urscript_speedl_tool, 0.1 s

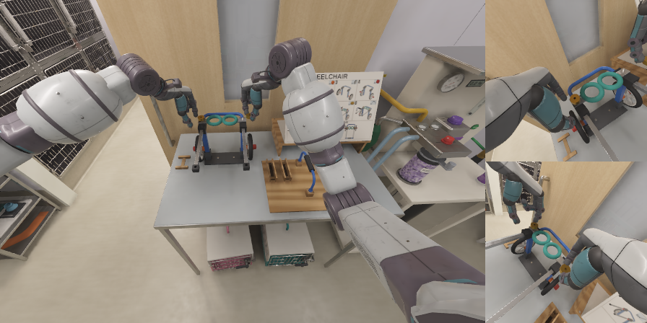R 28 373 598, -8 100 -2, -49 -2 87, 9, tips 22 38 153, 23 80 154, 9 55 79. L -202 406 618, 20 98 0, -12 3 -99, 28, tips 21 -24 153, 22 -92 155, 8 -54 92. Head -3 47. Camera 1536, 0 73 68, 100 0 0

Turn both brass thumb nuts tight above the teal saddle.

speedl(in_tool([0.015, 0.147, 0.028, -0.08, 0.04, 0.09]), a=5) # right
rq_move(255) # right
set_thumb([0.000, 0.000, 0.000]) # right
set_index([0.000, 0.000, 0.000]) # right
set_middle([0.000, 0.000, 0.000]) # right
speedl(in_tool([0.001, 0.000, 0.000, 0.00, 0.00, 0.00]), a=5) # left
rq_move(195) # left
set_thumb([0.000, 0.000, 0.000]) # left
set_index([0.000, 0.000, 0.000]) # left
set_middle([0.000, 0.000, 0.000]) # left
set_head([0.00, 0.00])
